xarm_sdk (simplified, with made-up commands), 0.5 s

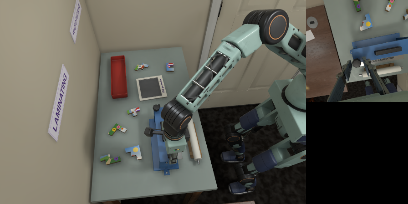R 588 193 139, 1 1 -100, 11 -99 -1, 41. Base. Camera 654 500 925, -1 -58 -82, -100 5 -2
arm.set_servo_cartesian([588.2, 193.0, 138.6, -179.6, -0.4, 6.4])
arm.set_gripper_position(252)
base.move(0.0, 0.0, 0.0)

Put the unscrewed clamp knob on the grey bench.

arm.set_servo_cartesian([587.2, 193.6, 138.6, -179.7, 0.0, -57.2])
base.move(-0.2, 0.1, 0.0)
